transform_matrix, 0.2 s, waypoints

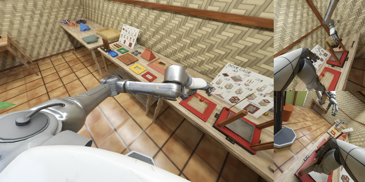R 455 -669 241, 0 -3 -100, 34 94 -3, 19, tips 15 32 136, 26 68 136, 6 66 136, -11 81 132. L 516 -199 327, 14 -31 -94, -40 85 -34, 104, tips 9 10 133, 25 -112 135, 6 -113 135, -11 -113 131. Base. Camera 129 21 734, 61 20 -77, 31 -95 0
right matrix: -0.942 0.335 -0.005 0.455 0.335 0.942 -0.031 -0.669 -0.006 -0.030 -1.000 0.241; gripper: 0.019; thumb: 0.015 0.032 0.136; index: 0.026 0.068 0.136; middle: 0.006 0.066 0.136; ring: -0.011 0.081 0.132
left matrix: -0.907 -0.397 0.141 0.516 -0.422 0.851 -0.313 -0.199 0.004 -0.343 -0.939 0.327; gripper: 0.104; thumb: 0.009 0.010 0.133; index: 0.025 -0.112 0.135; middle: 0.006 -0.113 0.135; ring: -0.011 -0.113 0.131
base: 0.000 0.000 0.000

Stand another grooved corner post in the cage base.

right matrix: -0.902 0.432 -0.009 0.454 0.432 0.901 -0.029 -0.668 -0.005 -0.030 -1.000 0.239; gripper: 0.004; thumb: 0.018 0.049 0.131; index: 0.024 0.058 0.133; middle: 0.006 0.057 0.133
left matrix: -0.907 -0.397 0.142 0.515 -0.422 0.851 -0.313 -0.199 0.004 -0.343 -0.939 0.327; middle: 0.007 -0.113 0.135
